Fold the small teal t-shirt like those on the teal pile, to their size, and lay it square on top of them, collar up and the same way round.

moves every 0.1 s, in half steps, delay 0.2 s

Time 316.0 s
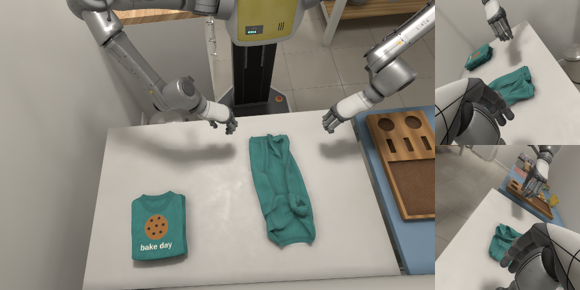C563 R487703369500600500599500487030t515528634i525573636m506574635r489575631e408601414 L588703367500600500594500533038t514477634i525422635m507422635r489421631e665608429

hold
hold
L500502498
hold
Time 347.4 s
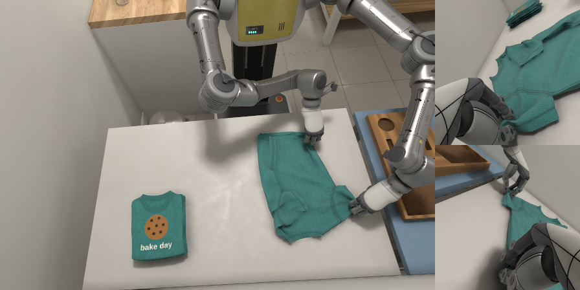C563 R573730369500600501507501400000t519553630i527564636m506562634r489557632e488655373 L602732302495600497584506554000t519450631i527438635m507439634r489443631e643654396

R496494506498498496500t504531480 L492484503502502494500t504466479m499513494
R495490510500500494500t504531480 L488472503504502494500t504466479
R495488510501500490500t504531480 L480460504504502494500t504466479
R493488509501500490500t504531480 L476452504502502494500t504466479
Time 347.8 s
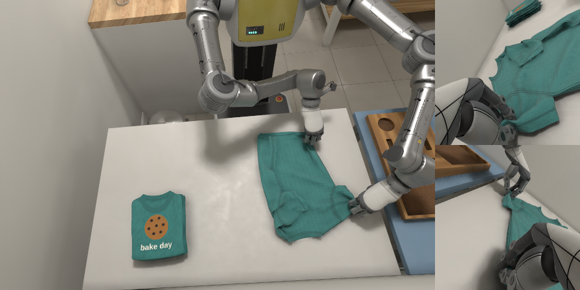C563 R573729370501600500508500400000t519553630i527564636m506562634r489557632e487655373 L602731302497600498584504554000t519450631i528438635m507439634r489443631e643653396

R491488507501500490500t504531480 L470448502500504496500t504466479
R490486505501500488500t504531480 L464448501500504498500t504466479
R488488505501500488500t504531480 L454450500500504500500t504466479e475470486
R484488503501500490500t504531480 L448452500500504500500t504466479e471474484
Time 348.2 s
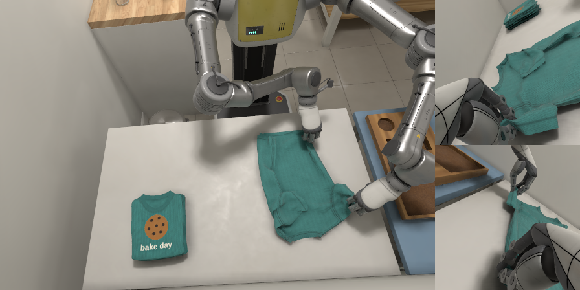C563 R572727371510600501508500400000t519553630i527564636m506562634r489557632e481656372 L596720303501600500586500552000t519449631i528438635m507439635r489443631e641645395

R482490503501500490500t504531480e466500499 L446458500500504500500t504466479e469484483
R482490503501500488500t504531480e460500499 L444464499t504466479
R480492502501500488500t504531480 L444470499500502500500t504466479
R478494500501500488500t504531480 L448476500500502500500t504466479
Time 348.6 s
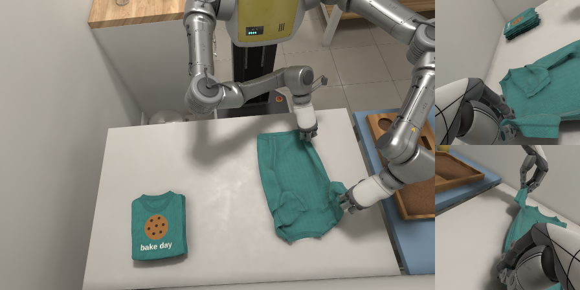C563 R569725372517599501508500400000t519553630i527564636m506562634r489557632e475656372 L587711302501600500587499549000t519449631i528438635m507438635r489443631e637640393

R480496500501500488500t504531480 L454480498500502500500t504466479r500501500
R484496503501500490500t504531480 L460486499t504466479
R488496501500500494500t504531480 L472490500t504466479
R492498501500500496500t504531480 L482494503t504466479
